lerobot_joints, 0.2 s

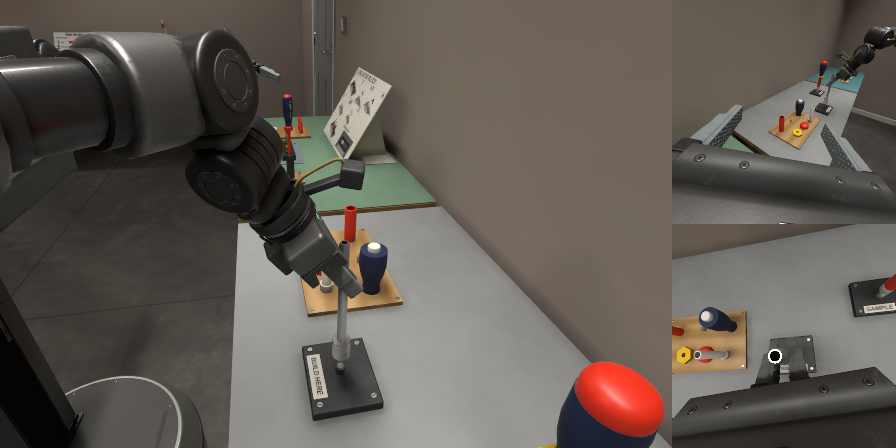R joints 107 44 -103 106 -64 -16 -39, 636 -272 984, 56 10 -82, 18 -98 0, 12. L joints 13 71 10 121 -40 18 -108, 509 342 1115, 61 -78 -16, -79 -59 -17, 110. Torso joints 676. Camera 564 -638 1286, 13 85 -50, 99 -14 1
{"right_j1.pos": 107.0, "right_j2.pos": 43.5, "right_j3.pos": -103.3, "right_j4.pos": 106.4, "right_j5.pos": -63.8, "right_j6.pos": -16.0, "right_j7.pos": -39.1, "right_grip.pos": 11, "left_j1.pos": 12.6, "left_j2.pos": 71.1, "left_j3.pos": 10.0, "left_j4.pos": 120.9, "left_j5.pos": -40.3, "left_j6.pos": 18.2, "left_j7.pos": -108.0, "left_grip.pos": 100, "t1.pos": 676.0}

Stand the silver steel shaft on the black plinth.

{"right_j1.pos": 106.2, "right_j2.pos": 43.6, "right_j3.pos": -103.5, "right_j4.pos": 106.5, "right_j5.pos": -63.3, "right_j6.pos": -16.7, "right_j7.pos": -39.4, "right_grip.pos": 0, "left_j1.pos": 12.5, "left_j2.pos": 71.1, "left_j3.pos": 10.2, "left_j4.pos": 120.9, "left_j5.pos": -40.3, "left_j6.pos": 18.2, "left_j7.pos": -108.0, "left_grip.pos": 100, "t1.pos": 676.1}
